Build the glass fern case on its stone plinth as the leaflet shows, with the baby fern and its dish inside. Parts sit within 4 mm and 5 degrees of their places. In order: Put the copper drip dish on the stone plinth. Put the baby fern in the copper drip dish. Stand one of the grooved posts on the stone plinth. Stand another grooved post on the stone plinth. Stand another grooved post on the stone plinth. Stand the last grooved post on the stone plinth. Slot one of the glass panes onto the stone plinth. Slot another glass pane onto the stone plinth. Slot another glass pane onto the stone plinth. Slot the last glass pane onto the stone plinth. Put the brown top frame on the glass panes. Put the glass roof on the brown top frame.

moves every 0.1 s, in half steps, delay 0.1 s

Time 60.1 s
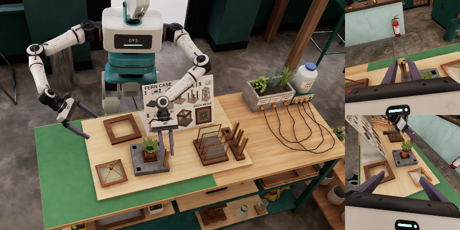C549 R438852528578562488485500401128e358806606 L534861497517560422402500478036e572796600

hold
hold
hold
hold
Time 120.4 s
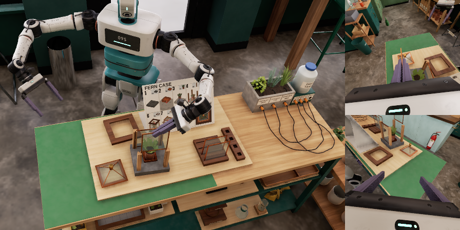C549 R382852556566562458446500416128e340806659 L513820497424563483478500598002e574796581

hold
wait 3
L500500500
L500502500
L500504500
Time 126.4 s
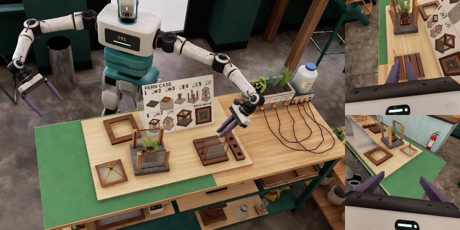C549 R382852556566562458446500416128e340806659 L601854531445581479469504595020e599800610

hold
hold
hold
L494514499
L488528500498500500500
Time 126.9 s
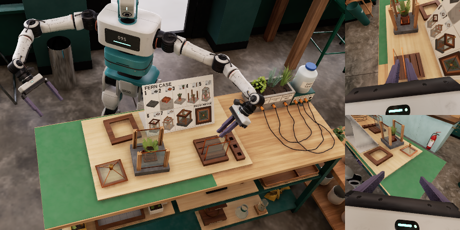C549 R382852556566562458446500416128e340806659 L600855531445581479469504595020e599801610

L486536500
L486538498
L487534496
L489528496
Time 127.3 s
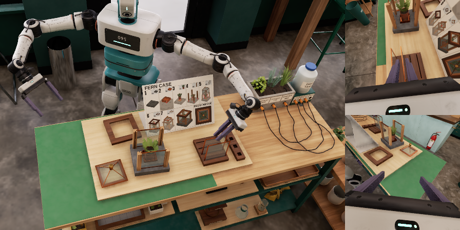C549 R382852556566562458446500416128e340806659 L597863530445581478469505595020e600801612

L494516499
hold
L500500500
L500498500500500500480
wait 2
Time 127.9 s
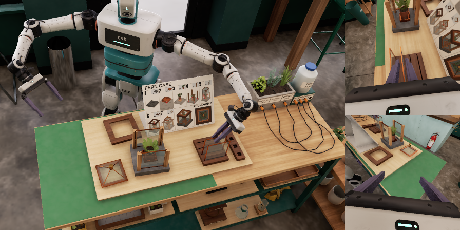C549 R382852556566562458446500416128e340806659 L596865530445581478470505595020e600802612

hold
hold
hold
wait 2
L500470502
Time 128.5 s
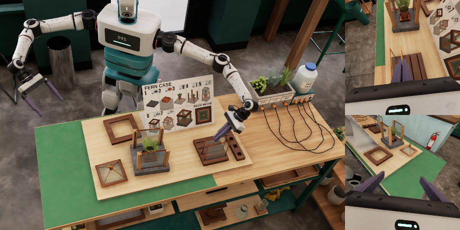C549 R382852556566562458446500416128e340806659 L596865530445581478469505595002e600802612

L498438502
L490412500498498500500
L479402494498494500500
L460408485500488502500
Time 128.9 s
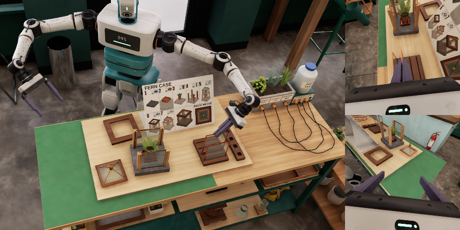C549 R382852556566562458446500416128e340806659 L595851530446581477468506595002e601799615

L442420474502482502500
L429432467500478502500
L421438464500476502500
L419444465500474502500
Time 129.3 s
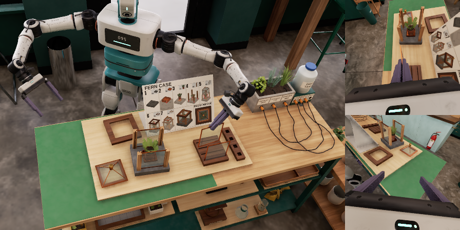C549 R382852556566562458446500416128e340806659 L582834524450581470455505589002e602798616

L415446465500472502500
L414446467502470502500
L414448469502468502500
Re498500500 L412452470500468502500e485492469
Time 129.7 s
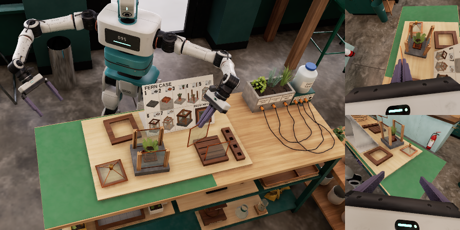C549 R382852556566562458446500416128e340806659 L564822517457581461437504578002e599798611

L411456472500466502500
L411460474499464504500
L410468478502464502500
L414470481502464502500
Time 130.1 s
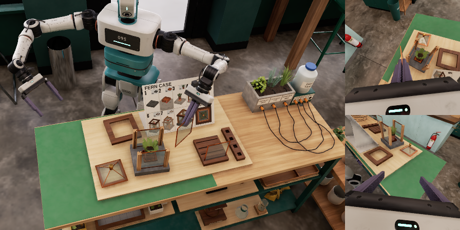C549 R382852556566562458446500416128e340806659 L544813511468581451419504559002e594795601

L417474485500462502500
L421480488499462504500
L422484492499464504500e448478448
L424490495500464502500
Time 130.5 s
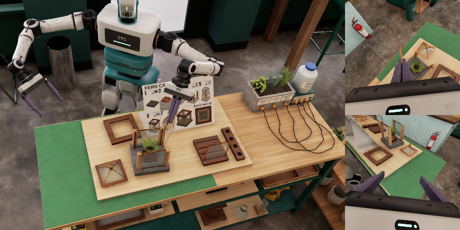C549 R382852556566562458446500416128e340806659 L526808508482581444406502534002e583792589

L425494497500464502500
L427498499502464502500
L431502502502464502500
L432506506500462502500
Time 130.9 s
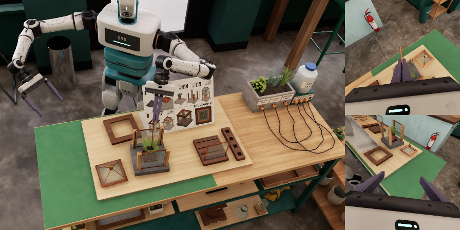C549 R382852556566562458446500416128e340806659 L510807507497581442400501508002e568788578

L435510509498464502500
L446528509500468502500
L458546507500476502500
L477552504500486502500
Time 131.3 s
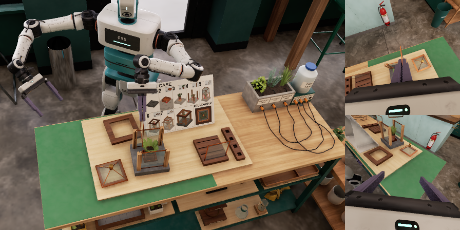C549 R382852556566562458446500416128e340806659 L497812509511581442402500482002e554787572

L491546503
L500528500
L502514500
hold
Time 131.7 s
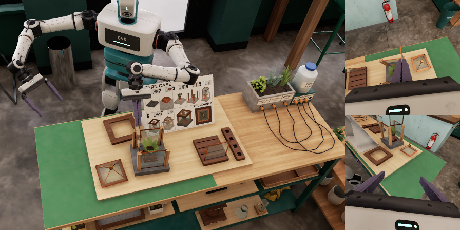C549 R382852556566562458446500416128e340806659 L495820509513581442402500478002e554790571

hold
hold
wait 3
L500502500
L500504500
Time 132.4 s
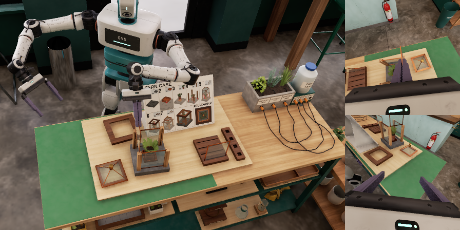C549 R382852556566562458446500416128e340806659 L495821509512581442402500478002e554791571

L500506500
L500506502
L500506502
L500508500
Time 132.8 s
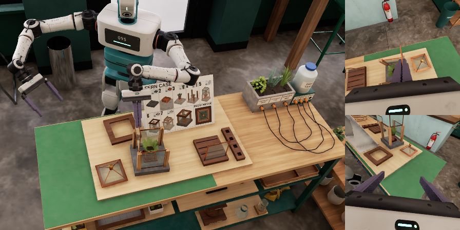C549 R382852556566562458446500416128e340806659 L495822509512581442402500478002e554791571

L500510500
L500508500
L500504500
hold
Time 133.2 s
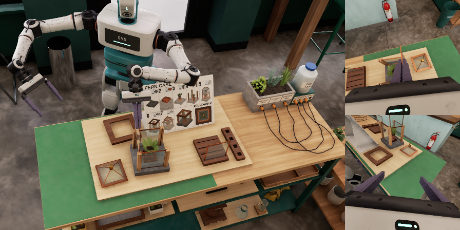C549 R382852556566562458446500416128e340806659 L495824509513581442402500478002e555792571

hold
hold
L500522500
L500546502
L502562500
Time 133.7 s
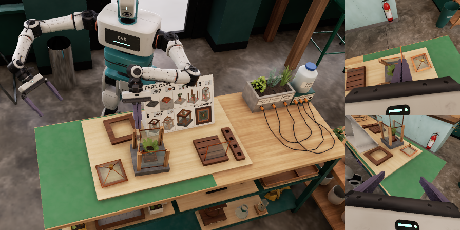C549 R382852556566562458446500416128e340806659 L495827509513581442402500478002e555794571

L502566500
L500568500e508522501
L498568502
L500566502
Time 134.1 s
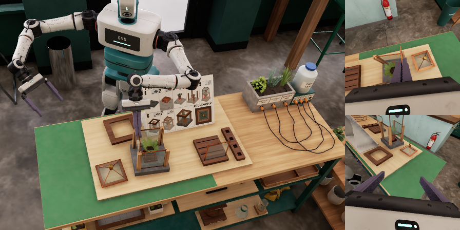C549 R382852556566562458446500416128e340806659 L496842509513581442402500478002e557800572

L500564500
L500554500
L500540500
L500526500
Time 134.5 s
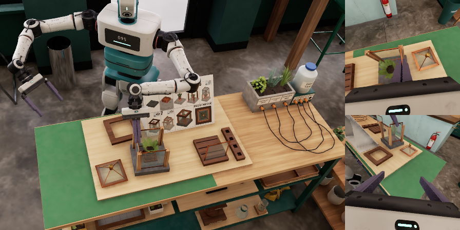C549 R382852556566562458446500416128e340806659 L495855509513581442402500478002e558805572

L500516500
hold
hold
L500502500500500500515
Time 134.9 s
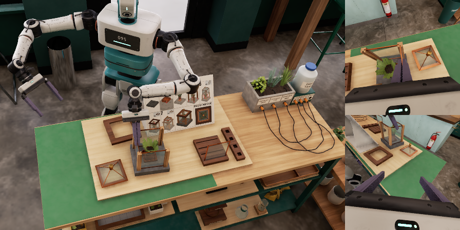C549 R382852556566562458446500416128e340806659 L495858509513581442402500478002e558806572

hold
hold
hold
hold
hold
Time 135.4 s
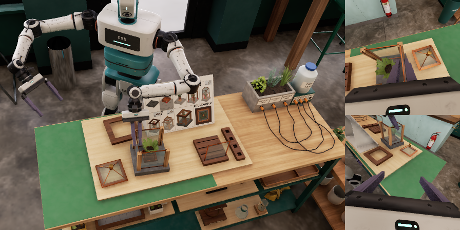C549 R382852556566562458446500416128e340806659 L495858509513581442402500478017e558806572

hold
hold
L498470512
L500440524500498500503
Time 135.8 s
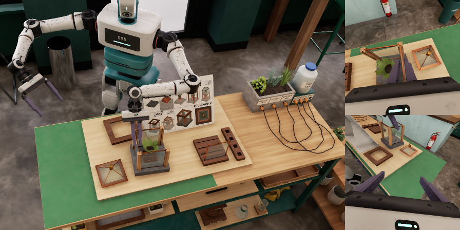C549 R382852556566562458446500416128e340806659 L495858509513581442402500478017e558806572

L518430527500490500500
L539440523498480500500
L561466513496470499500
L577490503494464497500
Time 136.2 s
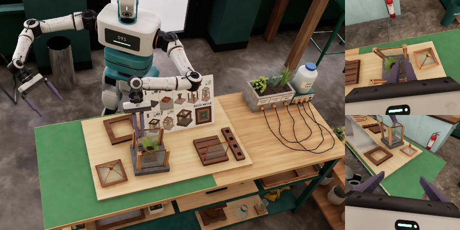C549 R382852556566562458446500416128e340806659 L501844514518580443405499469020e561801573

L583504500494462497500
L581506500494462497500e521500510
L581504500496462497500e521492510
L581502500496462497500e521482510
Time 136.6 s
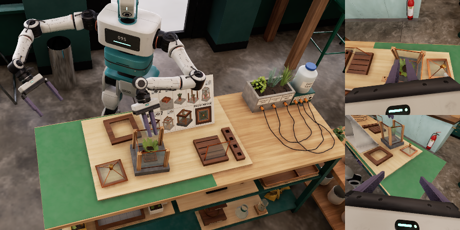C549 R382852556566562458446500416128e340806659 L518844515535577447418499443020e565801576

L581504502495462495500e521482510
L583504502495462495500e516480511
L581504502497462495500e515482509
L581502502497462495500e513484508
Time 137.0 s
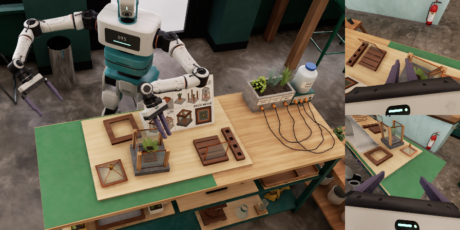C549 R382852556566562458446500416128e340806659 L536845515551574457437498422020e569797578

L579504504497464495500e511480508
L581504504497464495500e511482508
L579502504497462495500e507490505
L578504506497462495500e506500503
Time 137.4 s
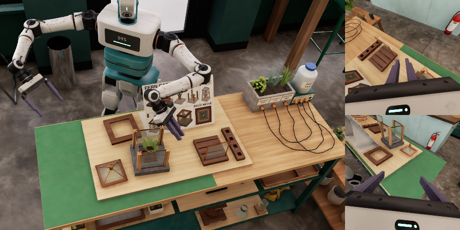C549 R382852556566562458446500416128e340806659 L554846516564572472461498408020e572793579

L578504506497464493500e504494503
L579504504497464493500e502490502
L576502505497462493500
L576502505499462494500
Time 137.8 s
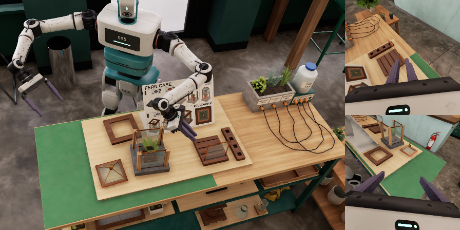C549 R382852556566562458446500416128e340806659 L571847517572568490489497401020e572793580

L576504505499464494500
L574504505499464494500
L574508507499464494500
L570512508499468494500
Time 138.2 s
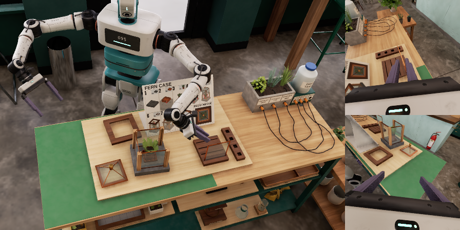C549 R382852556566562458446500416128e340806659 L588847518575565511517497402020e569795578

L556522508501480496500
L538528505500490498500
L520522503
L508512501
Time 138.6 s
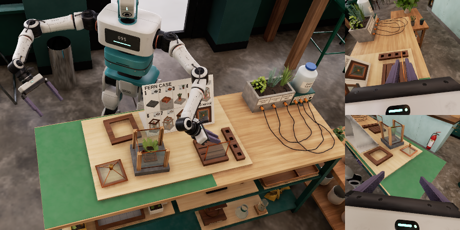C549 R382852556566562458446500416128e340806659 L598852520574564522531497405020e568798577

hold
hold
hold
hold
L500500500500498500500
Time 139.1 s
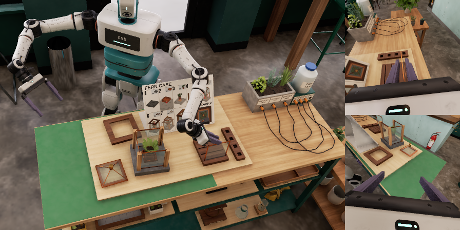C549 R382852556566562458446500416128e340806659 L599853520574563521530496405020e568798577

hold
hold
L506514503498500500500
L513530506
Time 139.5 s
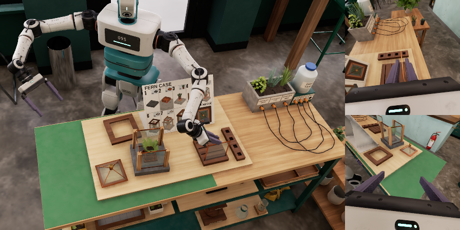C549 R382852556566562458446500416128e340806659 L599854520574563522531496405020e568799577

L519538507498500498500
L519538507
L517534507
L513526504
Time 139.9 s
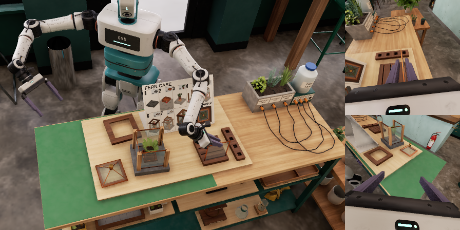C549 R382852556566562458446500416128e340806659 L603862522575563521531495405020e570802578

L508514501
L502504500
hold
L500500500500498500480
hold
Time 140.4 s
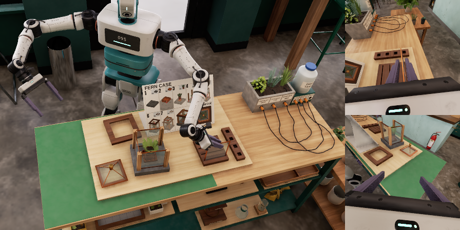C549 R382852556566562458446500416128e340806659 L604864522575563521531495405020e570803578

hold
hold
hold
hold
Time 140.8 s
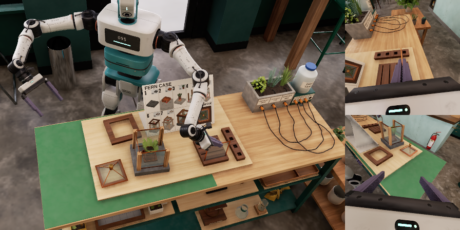C549 R382852556566562458446500416128e340806659 L604864522575563522532495405002e570803578

hold
hold
L500468502
L497440504500502500500
L487436504500514502500
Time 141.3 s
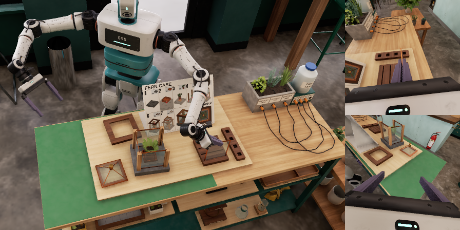C549 R382852556566562458446500416128e340806659 L604858522575563521531495405002e572800579

L475452502500526500500
L469474501502532498500
L466492498502536500500
L462498495502536500500
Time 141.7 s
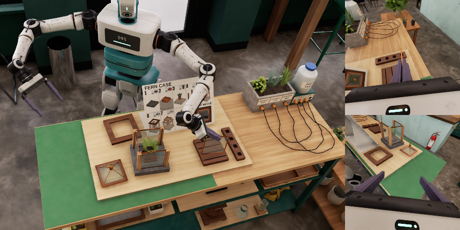C549 R382852556566562458446500416128e340806659 L598851522578563503508495400002e580797586

L460496497502536500500e521488520
L456492496502538500500
L454490496502538500500
L452486494502536500500
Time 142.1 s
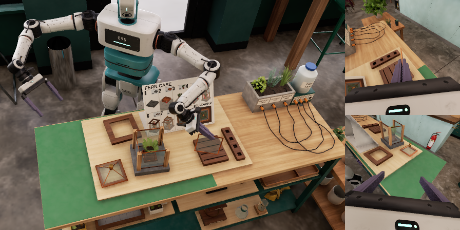C549 R382852556566562458446500416128e340806659 L588850522575563482479496402002e585795590

L450480493502536500500
L448476495500538500500
L446474495500538498500
L444470494502536498500
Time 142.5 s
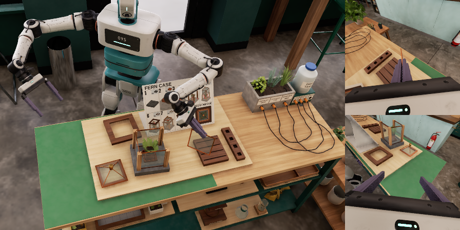C549 R382852556566562458446500416128e340806659 L577845520568563461453497412002e589794594

L440466494502536498500
L436460493500538500500
L434456493500538500500
L434454495502536498500
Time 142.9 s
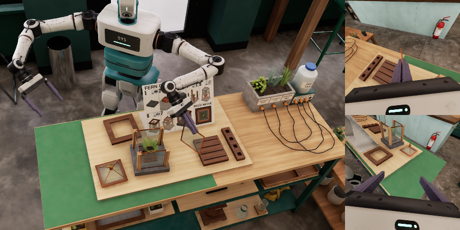C549 R382852556566562458446500416128e340806659 L563837519555563445430498429002e590793596

L430450494500536498500
L426444493500538500500e500482502
L424440493500538500500e496476499
L422436492500538498500
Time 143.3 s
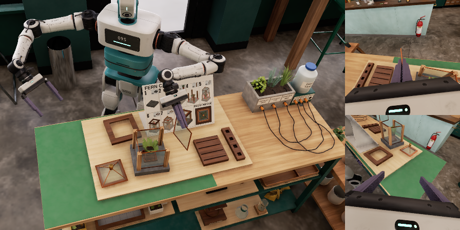C549 R382852556566562458446500416128e340806659 L548825517538563432413499451002e589789596

L420436492500538498500
L424450493500534500500
L434472493500530500500
L460506495500520500500
